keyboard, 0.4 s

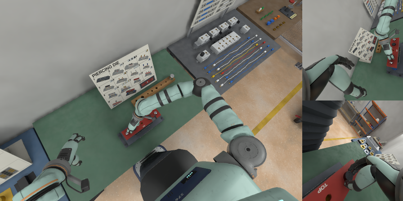R -35 854 148, 0 100 1, -66 1 -75, 23, tips 12 21 104, 21 57 106, 5 56 105. L -209 554 13, 0 100 0, 12 0 -99, 66, tips 12 0 104, 20 -79 105, 5 -79 105. Base. Camera 1844, 8 93 36, 100 -8 0

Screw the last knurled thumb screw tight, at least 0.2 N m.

R> a1 q41 z6 thumb 0 -3 0 index 0 3 0 middle 0 4 0 L> x1
